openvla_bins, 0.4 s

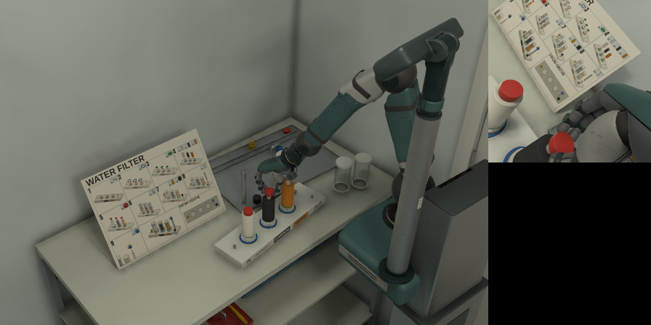R 79 85 1878, 1 79 61, -87 -29 40, 23, tips 14 27 124, 24 64 126, 6 66 125. Base. Camera 1378, -1 -79 -61

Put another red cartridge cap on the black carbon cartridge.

127 134 132 125 131 130 22 128 128 128 128 128 128 128 128 128 128 128 128
